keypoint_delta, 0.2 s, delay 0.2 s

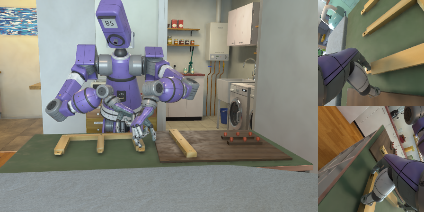R -146 359 1373, 6 91 -40, 99 0 14, 47, tips 15 5 124, 15 89 126, 7 43 74, -10 40 66. L -48 348 1171, 34 93 -11, 79 -22 57, 37, tips 15 -10 124, 13 -79 125, 6 -44 75, -10 -40 66. Base. Camera 1243, 0 17 99, 100 -1 0

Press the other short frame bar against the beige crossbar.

R500501493502500502493500498t500499500i497499499m500500500r500500500 L496521507510494510502502508t500500500i510495501m500500500r500500500 B500500500
